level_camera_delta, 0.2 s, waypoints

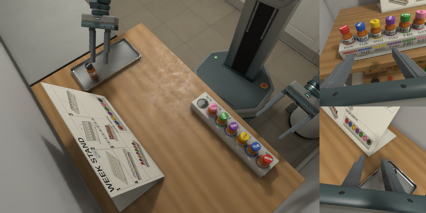R -273 695 559, -14 69 -72, -98 0 19, 42. L 358 769 302, -75 44 -50, -56 0 83, 96. Base. Camera 835, -5 89 45, 100 5 0

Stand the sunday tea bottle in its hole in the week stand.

R455500520500508500500 B500500500
